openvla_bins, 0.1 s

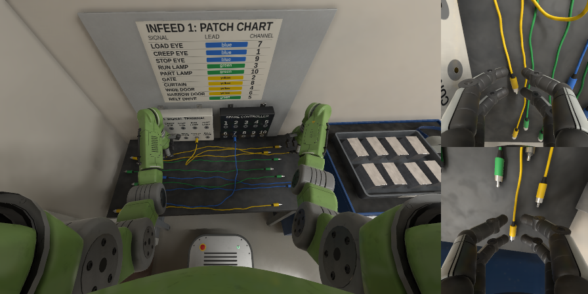R 378 6 872, -3 55 84, -23 -82 53, 19, tips 19 -17 146, 18 17 147, -18 18 146, -18 -18 146. L -266 25 861, 3 54 84, 4 84 -54, 19, tips 18 18 147, 18 -17 147, -18 -17 147, -18 18 147. Base. Head 0 57. Camera 788, 0 -54 -84

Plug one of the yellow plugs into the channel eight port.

128 130 130 128 129 130 38 128 128 128 128 128 128 128 128 128 128 128 128 128 128 130 128 125 124 39 128 128 128 128 128 128 128 128 128 128 128 128 128 128 128 128 128
